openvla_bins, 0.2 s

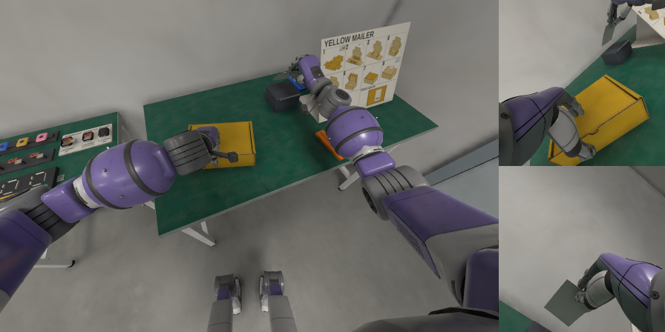R 157 -348 611, -31 -41 86, -20 -85 -48, 0, tips 16 41 123, 21 52 125, 4 51 125, -12 48 120. L -108 -46 534, -1 39 92, 7 92 -39, 62, tips 15 -9 124, 21 -84 126, 4 -89 126, -13 -85 122. Base. Head -4 59. Camera 1316, 0 -52 -86

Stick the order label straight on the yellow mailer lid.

99 152 113 121 135 130 0 128 128 128 128 128 128 128 128 128 128 128 128 120 113 124 118 148 165 141 128 126 128 128 130 128 128 130 128 128 130 128 128 128 128 128 128
